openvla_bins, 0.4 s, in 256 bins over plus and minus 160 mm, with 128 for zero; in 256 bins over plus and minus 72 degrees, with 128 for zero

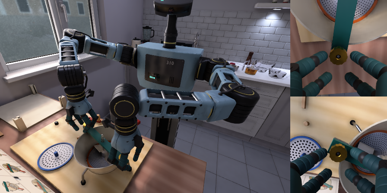R -249 121 558, -4 86 51, 96 17 -20, 33, tips 18 -24 131, 19 25 131, -19 18 130, -19 -19 130. L -57 201 437, -4 86 50, 55 -40 74, 33, tips 19 25 131, 19 -24 131, -19 -18 129, -19 18 129. Base. Camera 1422, 4 -86 -51

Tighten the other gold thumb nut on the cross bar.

139 126 133 132 50 82 75 128 128 128 128 128 128 128 129 128 128 127 128 126 121 139 132 50 83 77 127 128 128 128 128 128 128 127 129 128 129 129 128 128 128
